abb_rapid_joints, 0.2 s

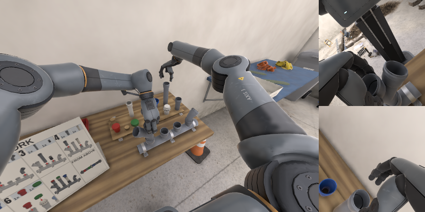R joints 94 48 -97 38 129 -54 -27, 782 -311 254, 0 0 -100, 88 47 0, 64, tips 17 7 124, 27 87 125, 6 87 125, -13 40 67. L joints 114 16 -124 64 -13 87 44, 450 -88 197, 2 2 -100, 100 8 2, 40, tips 17 -18 123, 26 -74 124, 6 -73 124, -14 -43 56. Torso joints 650. Base. Head -19 41. Camera 126 -27 613, 71 -25 -66, -33 -94 0
T_ROB_R: MoveAbsJ [94.1,48.1,-97.0,38.3,129.0,-53.8,-26.9], vmax, fine, tool0;
T_ROB_R: g_MoveTo 63.7;
T_ROB_R: Set_thumb [16.9,6.7,123.6];
T_ROB_R: Set_index [27.2,86.8,124.9];
T_ROB_R: Set_middle [5.6,87.0,124.8];
T_ROB_R: Set_ring [-13.1,40.2,66.6];
T_ROB_L: MoveAbsJ [114.4,16.5,-123.9,63.6,-12.9,87.0,43.7], vmax, fine, tool0;
T_ROB_L: g_MoveTo 39.6;
T_ROB_L: Set_thumb [16.8,-17.5,123.3];
T_ROB_L: Set_index [26.0,-73.8,124.2];
T_ROB_L: Set_middle [5.6,-73.4,123.6];
T_ROB_L: Set_ring [-13.6,-43.0,56.2];
Set_torso [650.1];
Set_base [0.0,0.0,0.0];
Set_head [-19.4,41.4];

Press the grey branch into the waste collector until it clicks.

T_ROB_R: MoveAbsJ [94.2,48.0,-96.9,38.0,129.0,-54.2,-26.9], vmax, fine, tool0;
T_ROB_R: g_MoveTo 64.0;
T_ROB_R: Set_thumb [17.0,6.9,123.6];
T_ROB_R: Set_index [27.3,86.3,124.9];
T_ROB_R: Set_ring [-13.1,40.2,66.7];
T_ROB_L: MoveAbsJ [114.4,16.6,-123.8,63.8,-13.1,87.3,43.9], vmax, fine, tool0;
T_ROB_L: g_MoveTo 24.7;
T_ROB_L: Set_thumb [23.2,-63.6,105.4];
T_ROB_L: Set_index [24.1,-50.1,117.7];
T_ROB_L: Set_middle [5.6,-51.8,115.5];
T_ROB_L: Set_ring [-13.4,-43.1,56.3];
Set_torso [648.9];
